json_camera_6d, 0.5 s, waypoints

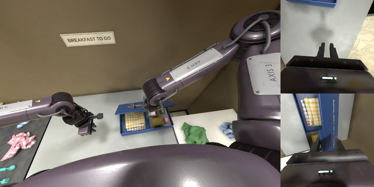R 42 91 588, -6 26 96, -16 -96 24, 46. L -285 214 576, 0 58 81, 16 80 -57, 17. Base. Head -8 54. Camera 808, 0 -58 -81
{"right": {"position": [0.042, 0.091, 0.588], "rotation": [-0.985, 0.137, -0.102, -0.158, -0.957, 0.243], "gripper": 0.046}, "left": {"position": [-0.285, 0.214, 0.576], "rotation": [0.987, -0.130, 0.099, 0.164, 0.803, -0.573], "gripper": 0.017}, "base": [0.000, 0.000, 0.000], "head": [-0.140, 0.943]}

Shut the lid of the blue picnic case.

{"right": {"position": [0.046, 0.128, 0.595], "rotation": [-0.985, 0.138, -0.102, -0.155, -0.970, 0.185], "gripper": 0.046}, "left": {"position": [-0.284, 0.214, 0.576], "rotation": [0.987, -0.130, 0.099, 0.164, 0.803, -0.573], "gripper": 0.017}, "base": [0.000, 0.000, 0.000], "head": [-0.139, 0.941]}
